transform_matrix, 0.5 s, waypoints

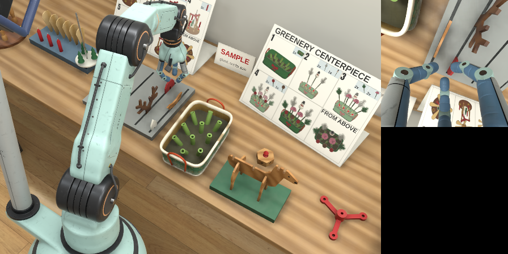R 515 130 119, -1 -1 -100, 7 100 -1, 25, tips 0 -20 146, 18 11 146, -17 10 146. Base. Camera -354 -501 1161, 53 34 -78, 55 -84 0
matrix: -0.997 0.074 -0.014 0.515 0.074 0.997 -0.008 0.130 0.013 -0.009 -1.000 0.119; gripper: 0.025; thumb: 0.000 -0.020 0.146; index: 0.018 0.011 0.146; middle: -0.017 0.010 0.146
base: 0.000 0.000 0.000

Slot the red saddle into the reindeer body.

matrix: -1.000 0.002 -0.006 0.534 0.002 1.000 -0.002 0.172 0.006 -0.002 -1.000 0.102; middle: -0.018 0.011 0.147
